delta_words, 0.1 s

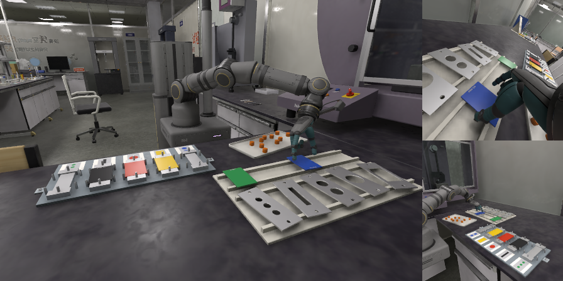R 275 267 597, 15 94 -31, -90 0 -44, 47, tips 13 -1 104, 13 80 105, 6 36 62. Base. Camera 1112, 0 35 94, 100 1 0

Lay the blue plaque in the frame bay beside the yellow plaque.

R down 10 tipaway 0t500499500i500500500m500500499 B500500500
